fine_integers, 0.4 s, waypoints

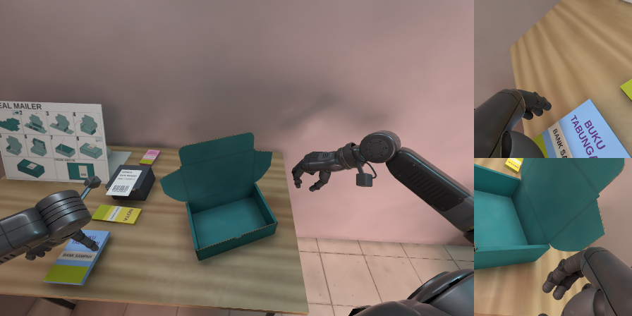R 372 -363 137, 6 6 -100, 72 69 8, 24, tips 15 27 124, 24 67 126, 6 66 125, -10 40 66, -21 39 59. L 446 301 72, 0 0 -100, -41 -91 0, 96, tips 15 12 122, 21 -109 122, 4 -110 123, -13 -112 119, -29 -109 98. Base. Camera 77 -30 612, 69 -25 -68, -34 -94 0
37235,-36301,13716,12161,28631,1210,2410,1514,2740,12443,2384,6651,12584,575,6648,12490,-985,3982,6632,-2108,3862,5933,44580,30101,7221,-30686,6559,73,9600,1477,1207,12193,2084,-10892,12237,398,-11013,12267,-1262,-11229,11886,-2852,-10947,9843,0,0,0

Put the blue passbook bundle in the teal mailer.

37232,-36303,13715,12160,28628,1216,2413,1542,2795,12407,2380,6646,12585,577,6633,12484,-988,3986,6686,-2080,3864,5933,44627,30231,3101,-30709,6410,80,9600,1485,1729,12012,2078,-11034,12182,399,-11106,12242,-1268,-11236,11860,-2851,-10933,9853,1,-3,0
